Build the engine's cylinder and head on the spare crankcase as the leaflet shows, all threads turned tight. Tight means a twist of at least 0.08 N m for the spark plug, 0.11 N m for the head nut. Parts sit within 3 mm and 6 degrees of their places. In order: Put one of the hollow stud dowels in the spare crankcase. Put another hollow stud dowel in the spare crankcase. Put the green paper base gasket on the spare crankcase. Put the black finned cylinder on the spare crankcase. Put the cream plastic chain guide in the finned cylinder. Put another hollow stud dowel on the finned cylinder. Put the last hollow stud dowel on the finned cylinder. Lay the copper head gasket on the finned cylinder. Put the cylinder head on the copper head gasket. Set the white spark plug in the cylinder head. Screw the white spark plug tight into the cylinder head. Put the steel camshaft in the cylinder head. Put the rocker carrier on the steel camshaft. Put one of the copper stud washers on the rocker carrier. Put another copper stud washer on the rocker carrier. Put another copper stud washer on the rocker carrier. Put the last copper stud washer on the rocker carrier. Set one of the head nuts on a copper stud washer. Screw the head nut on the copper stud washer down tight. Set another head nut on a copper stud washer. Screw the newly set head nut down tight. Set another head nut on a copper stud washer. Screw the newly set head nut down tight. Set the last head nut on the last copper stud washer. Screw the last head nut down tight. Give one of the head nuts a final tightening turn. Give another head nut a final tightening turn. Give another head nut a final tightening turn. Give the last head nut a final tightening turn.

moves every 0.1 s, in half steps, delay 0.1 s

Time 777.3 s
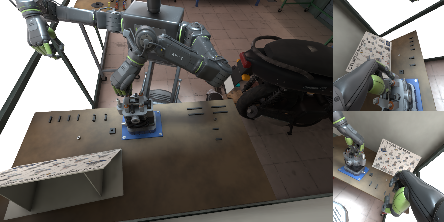C556 R396599384526596502512498401015t517526607i517568608m507543574r490540566l479539559e352596463 L460618352501600501581499559001t503465625i527444626m507455570r490458562l478460556e549601367

Lt512505500i490496500
Lt508499499i494501499
Lt504491498i499509498
Lt502484496i502516496
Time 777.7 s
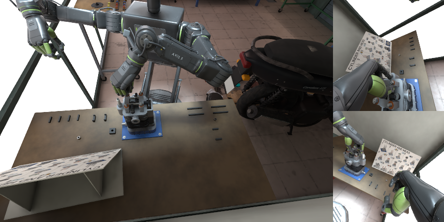C556 R396599384526596502512498401015t517526607i517568608m507543574r490540566l479539559e352596463 L461618353501600501581499559009t516470624i516439626m507455570r490458562l478460556e549601367

Lt497484496i502517495
Lt497485496
hold
Lt499484495i503516494
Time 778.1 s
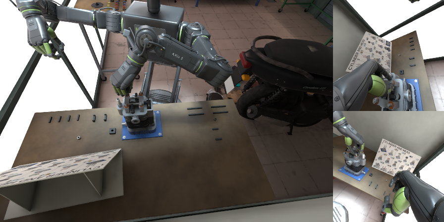C556 R396599384526596502512498401015t517526607i517568608m507543574r490540566l479539559e352596463 L460618353501600501581499559003t514467624i516443626m507455570r490458562l478460556e549601367

Li504516494
Lt501483495
Lt501482496
hold
